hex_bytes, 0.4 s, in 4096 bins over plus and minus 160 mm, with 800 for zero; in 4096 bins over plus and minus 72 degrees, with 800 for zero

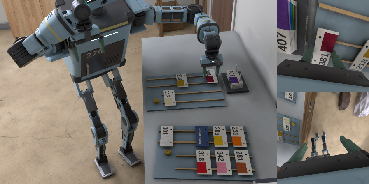R -279 725 1285, 0 100 0, -87 0 -49, 110. L 303 1051 1524, 0 100 0, -100 0 0, 55. Base. Camera 1088, -5 59 80, 100 9 0

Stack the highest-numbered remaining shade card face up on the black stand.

8008008008008008000008AE66A4D4800800800928800800800
